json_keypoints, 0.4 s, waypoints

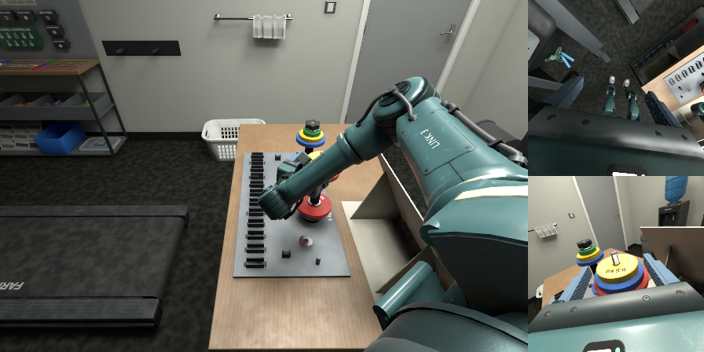R 475 -506 249, 31 -95 -6, -95 -31 0, 92. L 547 179 496, 0 0 -100, 0 -100 0, 110. Base. Head -36 39. Camera 99 -51 659, 63 -46 -63, -59 -81 0
{"right": {"points": [437.5, -392.6, 256.3, 528.4, -488.8, 249.1, 421.5, -524.0, 249.7]}, "left": {"points": [547.1, 179.4, 616.1, 546.9, 114.4, 496.1, 547.0, 244.4, 496.1]}, "base": [0.0, 0.0, 0.000], "head": [-0.633, 0.677]}

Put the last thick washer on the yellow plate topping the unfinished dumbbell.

{"right": {"points": [424.6, -360.1, 268.6, 513.5, -443.0, 215.9, 411.0, -486.5, 231.2]}, "left": {"points": [547.0, 179.7, 615.9, 546.9, 114.6, 496.0, 546.9, 244.6, 495.9]}, "base": [-0.2, -0.2, 0.000]}
